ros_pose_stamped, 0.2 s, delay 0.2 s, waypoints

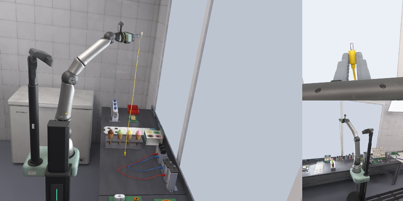R 247 -465 984, 42 -90 10, -91 -42 0, 12. Base. Camera -1538 -220 1188, 92 -20 -35, -16 -98 13
pose: {position: {x: 0.2469, y: -0.4653, z: 0.9838}, orientation: {x: 0.564, y: -0.360, z: 0.627, w: 0.399}}
gripper: {position: 0.0124}
base: {forward: 0.0000, left: 0.0000, turn_left: 0.000}

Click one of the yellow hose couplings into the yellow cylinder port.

pose: {position: {x: 0.2495, y: -0.5177, z: 0.9803}, orientation: {x: 0.550, y: -0.359, z: 0.633, w: 0.410}}
gripper: {position: 0.0004}
base: {forward: -0.0006, left: 0.0000, turn_left: 0.000}
